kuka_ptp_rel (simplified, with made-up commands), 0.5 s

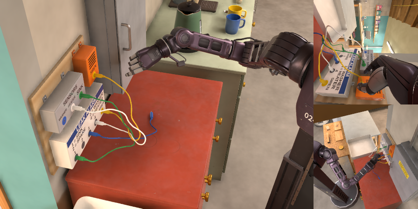R joints -46 36 71 111 84 -44 -76, 272 -577 286, 48 -61 -63, 87 42 26, 17, tips 13 19 104, 13 60 105, 6 38 60, -8 34 55, -18 33 49. Torso joints 888. Base. Camera 840 212 991, -49 -57 -66, -76 65 0

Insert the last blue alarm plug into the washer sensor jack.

PTP_REL {A1 1.45, A2 -19.55, A3 -0.97, A4 13.82, A5 -21.82, A6 0.88, A7 22.00}
GRIP(16.4)
SET_middle({middle_x 0.0, middle_y -1.3, middle_z 1.8})
SET_little({little_x 0.1, little_y 0.1, little_z 1.0})
